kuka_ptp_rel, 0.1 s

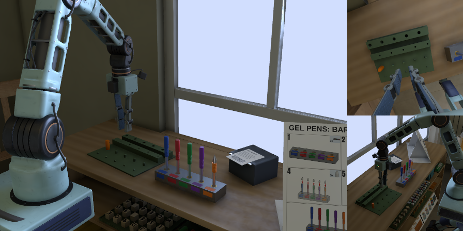R joints -17 22 -3 105 1 53 21, 479 115 135, 0 -1 -100, -13 -99 1, 24. Torso joints 284. Camera -509 -759 644, 78 52 -34, 56 -83 -1

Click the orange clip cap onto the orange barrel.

PTP_REL {A1 -1.87, A2 2.01, A3 0.49, A4 -1.51, A5 -0.13, A6 -0.70, A7 2.70}
